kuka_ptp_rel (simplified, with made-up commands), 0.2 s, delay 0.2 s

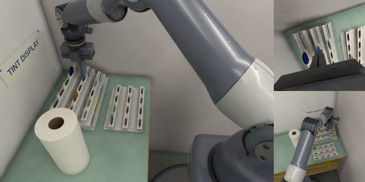R joints 37 66 46 0 69 -127, 552 -375 99, -1 1 -100, -100 1 1, 2. Torso joints 486. Base. Camera 317 182 563, 2 -71 -71, -100 -6 3

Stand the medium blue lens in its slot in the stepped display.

PTP_REL {A1 -0.05, A2 0.12, A3 -0.08, A4 0.00, A5 -0.04, A6 0.04}
GRIP(0.0)
